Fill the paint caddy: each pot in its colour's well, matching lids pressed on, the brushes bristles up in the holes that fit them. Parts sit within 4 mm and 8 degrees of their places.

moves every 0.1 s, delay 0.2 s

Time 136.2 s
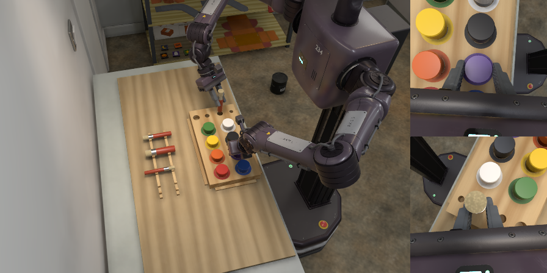C552 R513776504539583459427500431021e525693592 L528786456489587549597500523045e575686371

L501499500
L501494500
L501489500
L501488502
L500490504
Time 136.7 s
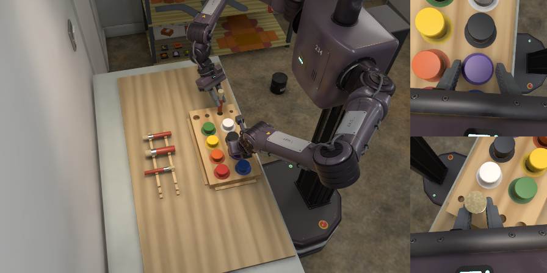C552 R513776504539583459427500431021e525693592 L528786456489587548597500523057e575685371

hold
L501498501
hold
L501499500500500500474
hold
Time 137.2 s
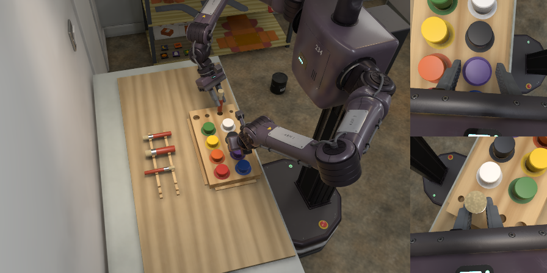C552 R513776504539583459427500431021e525693592 L528781457489587548597500523057e576684371

hold
hold
hold
hold
hold
hold
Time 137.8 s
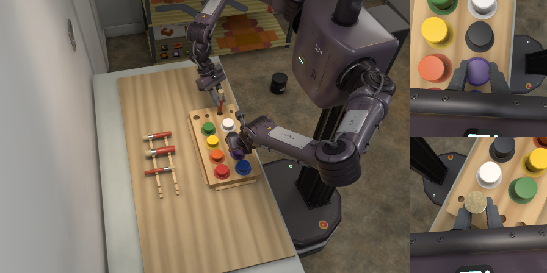C552 R513776504539583459427500431021e525693592 L527781457489587548597500523034e575684371

L502501500
L501504500
L501508499e496502502
L501510499e495503503
L502512499e496504501
L502516499
